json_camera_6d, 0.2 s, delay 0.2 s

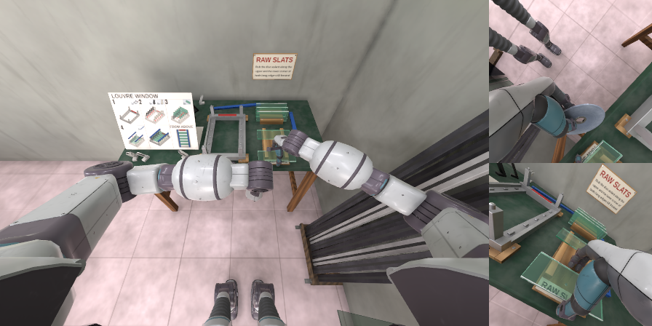R 176 -44 880, 0 58 82, 0 -82 58, 87, tips 21 4 153, 34 111 155, 9 112 155. L 61 76 739, 25 -30 92, 17 -92 -35, 0, tips 21 -46 153, 35 -66 155, 8 -64 153. Base. Head 0 54. Camera 726, 0 -58 -81
{"right": {"position": [0.176, -0.044, 0.880], "rotation": [-1.000, 0.001, 0.000, -0.001, -0.817, 0.576], "gripper": 0.087, "thumb": [0.021, 0.004, 0.153], "index": [0.034, 0.111, 0.155], "middle": [0.009, 0.112, 0.155]}, "left": {"position": [0.061, 0.076, 0.739], "rotation": [-0.952, -0.248, 0.179, 0.174, -0.920, -0.350], "gripper": 0.000, "thumb": [0.021, -0.046, 0.153], "index": [0.035, -0.066, 0.155], "middle": [0.008, -0.064, 0.153]}, "base": [0.000, 0.000, 0.000], "head": [0.002, 0.951]}

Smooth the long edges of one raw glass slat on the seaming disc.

{"right": {"position": [0.176, -0.056, 0.863], "rotation": [-0.974, 0.184, -0.131, -0.226, -0.797, 0.561], "gripper": 0.087, "thumb": [0.021, 0.004, 0.153], "index": [0.033, 0.111, 0.155], "middle": [0.009, 0.112, 0.155]}, "left": {"position": [0.061, 0.076, 0.738], "rotation": [-0.952, -0.248, 0.179, 0.174, -0.920, -0.351], "gripper": 0.000, "thumb": [0.025, -0.067, 0.146], "index": [0.032, -0.056, 0.151], "middle": [0.008, -0.054, 0.148]}, "base": [0.000, 0.000, 0.000], "head": [0.002, 0.951]}
